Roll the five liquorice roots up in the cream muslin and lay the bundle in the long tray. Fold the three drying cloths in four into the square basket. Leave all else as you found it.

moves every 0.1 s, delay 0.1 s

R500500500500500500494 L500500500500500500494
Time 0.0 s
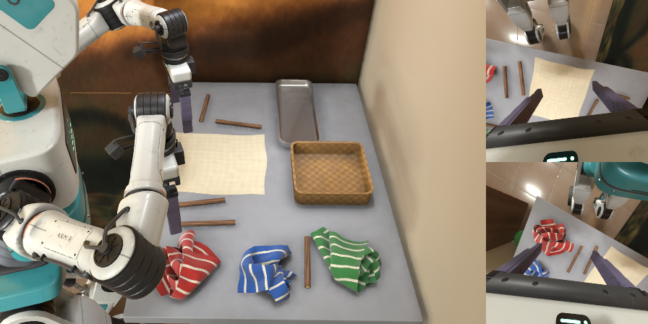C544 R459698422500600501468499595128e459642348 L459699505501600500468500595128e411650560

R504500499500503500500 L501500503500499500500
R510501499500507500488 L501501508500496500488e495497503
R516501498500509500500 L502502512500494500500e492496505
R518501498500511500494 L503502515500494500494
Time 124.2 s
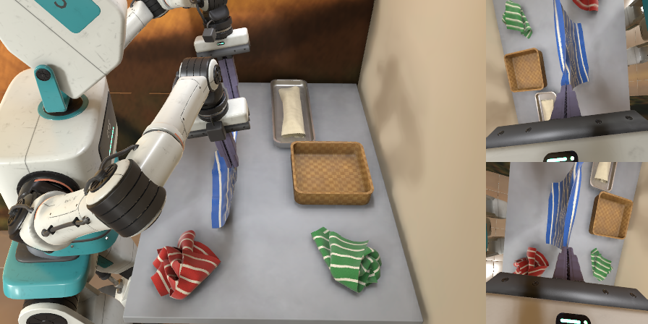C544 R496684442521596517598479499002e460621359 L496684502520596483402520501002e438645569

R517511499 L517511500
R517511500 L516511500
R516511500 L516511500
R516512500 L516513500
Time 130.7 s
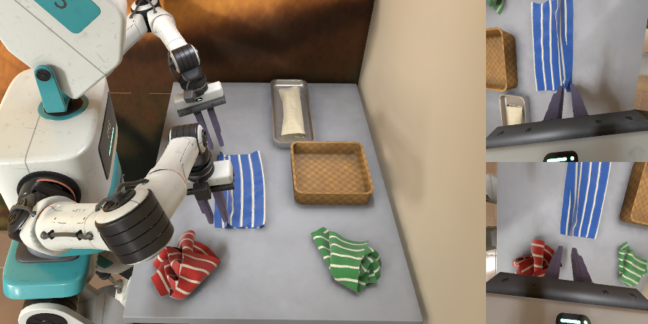C544 R486715428517598509599483499022e462628351 L482721500526596487405523480018e432660576

R498490477498501504500 L501501493499486506500e515492491
R498491475498500504500 L503501492499485505500
R498492475498500503500 L504500491498484505500
R498492475497500503500 L505500490498484505500
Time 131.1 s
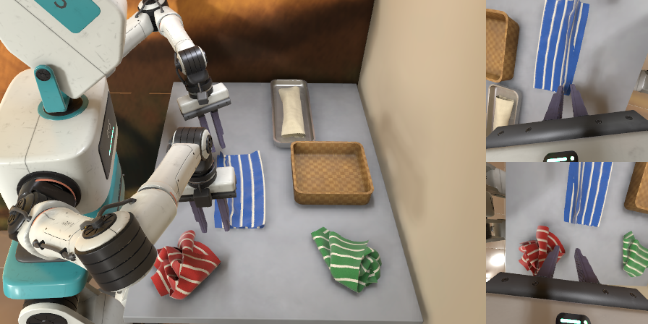C544 R485711417512599507599488499039e457631342 L483721496520597489410514458034e439658572

R498492474497500504500 L506500489499483505500
R499492474498500504500 L506500488499482505500
R498493475498500503500e486504486 L507500487499482505500
R498493476498501503500 L507500487499482504500
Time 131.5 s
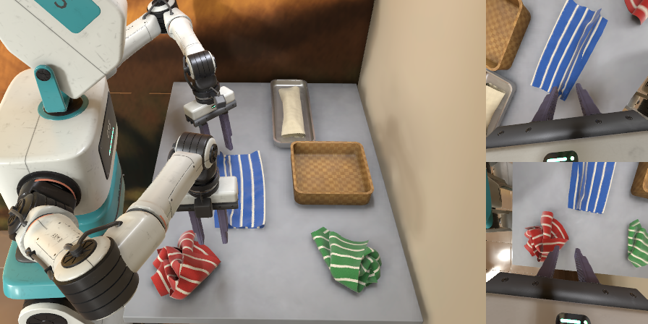C544 R484708407507600504600493499039e453634336 L486721492515599492422507438046e445656567

R499493478498501503500 L507500487499482504500
R499494479498500503500 L508500487500481504500
R499495481 L508500487500481504500e515494482
R499495483499500502500 L508500486500482504500e513492483
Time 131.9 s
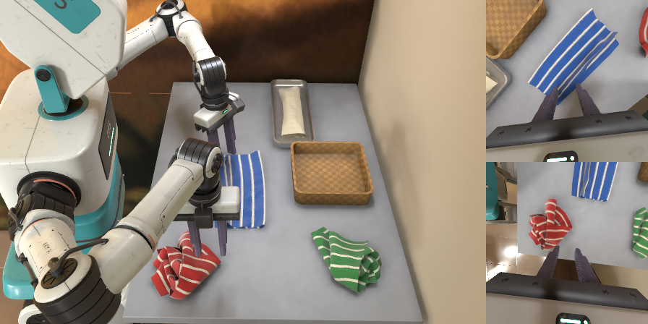C544 R483705397503600502600497499039e447636331 L489721486510599495442502419046e452655560

R499495486499500502500 L508500486500483503500
R499496489499500502500 L508502487500483503500
R500498494499500501500 L508503488500484503500
R500499498 L507504488501485503500
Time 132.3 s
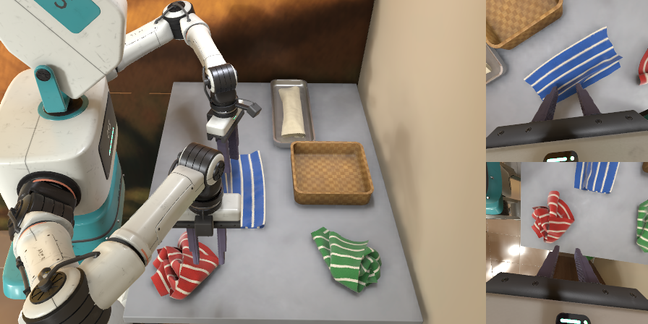C544 R483704392500600501600500499039e444638327 L492721480506600497465499406046e458653552

L507506488501486502500
R500500500 L507506489500487502500
L506506491500488502500
L505506492501489501500
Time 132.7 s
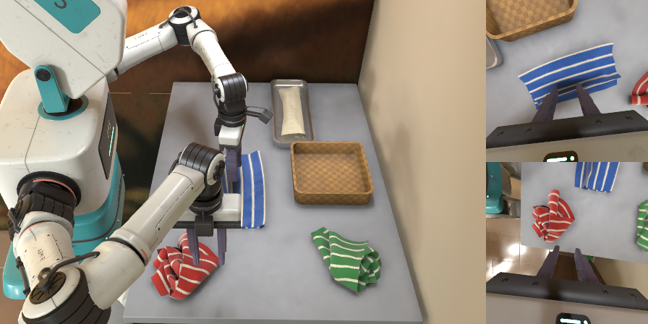C544 R483703392500600500600500499039e444638327 L496724475501600499488499401046e463653544

L504506492501491501500
L503506494500493501500
L502505497500496501500
L501504499
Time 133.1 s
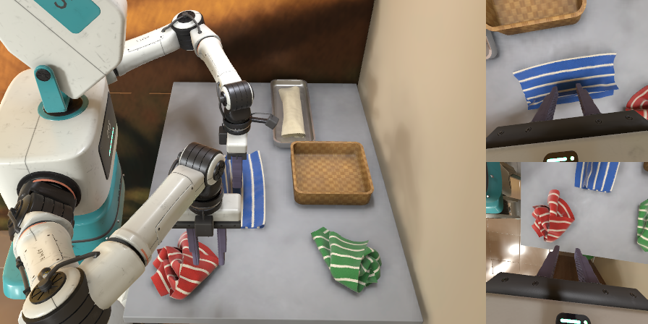C544 R483703392500600500600500499039e444638327 L497727472500600500499500400046e465654540

hold
hold
hold
L501504500
L502508500
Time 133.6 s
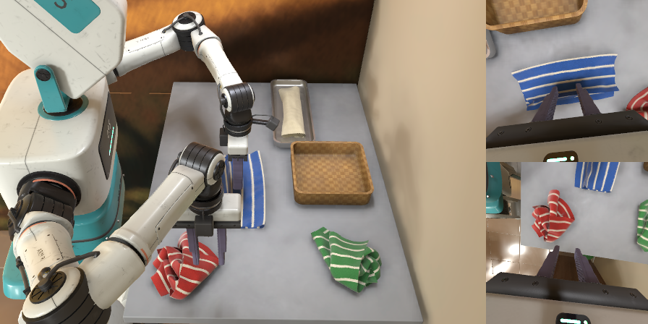C544 R483703392500600500600500499039e444638327 L497727472500600500499500400046e465654540

L502511500
L503512500
L503511501
L502509500
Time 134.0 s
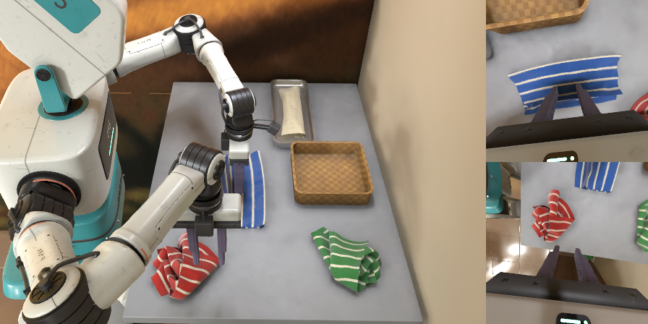C544 R483703392500600500600500499039e444638327 L498732472500600500499500400046e466657539

L501506500
L500504500
L500503500
L500502500
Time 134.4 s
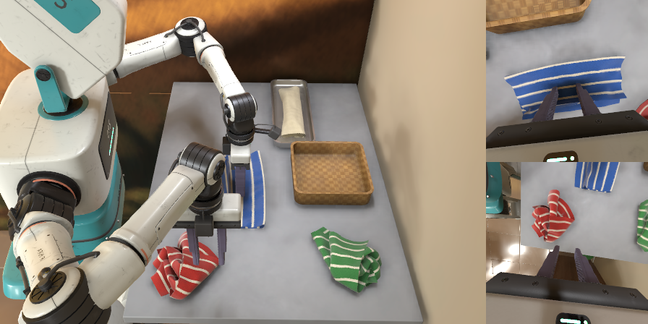C544 R483703392500600500600500499039e444638327 L499735472500600500499500400046e466658539

L500501500
L500500500500500500495
hold
hold
hold
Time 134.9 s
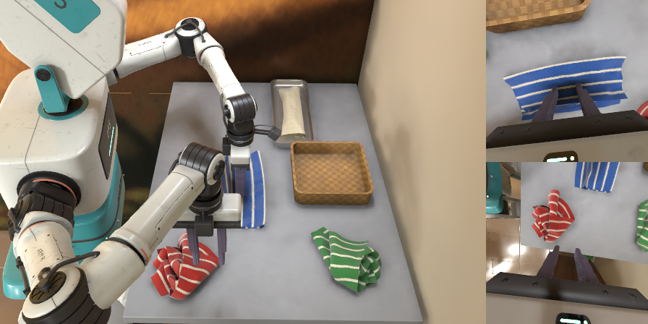C544 R483703392500600500600500499039e444638327 L498735472500600500499500400046e466659539

hold
hold
L500501500500500500496
hold
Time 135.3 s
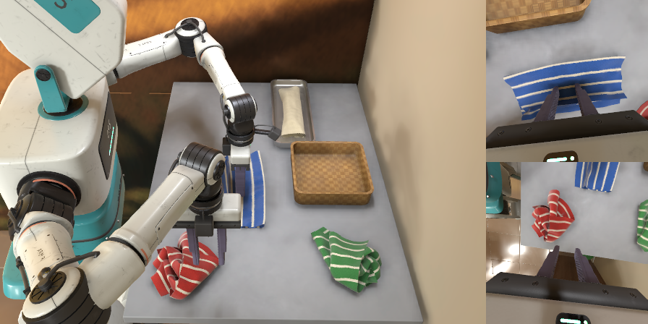C544 R483703392500600500600500499039e444638327 L499735472500600500499500400037e466659539

hold
hold
L500500500500500500496
hold
L500500500500500500496
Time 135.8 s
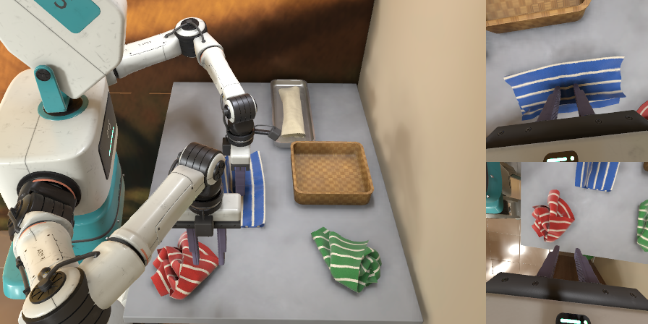C544 R483703392500600500600500499039e444638327 L498735472500600500499500400033e466659539

hold
L500500500500500500496
hold
hold
